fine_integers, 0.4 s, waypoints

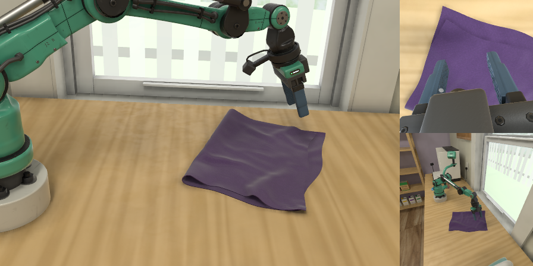R 508 -168 88, 32 -18 -93, -54 -84 -2, 46. Camera -195 -615 420, 63 63 -44, 72 -69 4
50849,-16837,8756,28850,-8441,5584,4596

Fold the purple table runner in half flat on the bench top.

53506,-15941,4067,29271,-5414,6965,3696
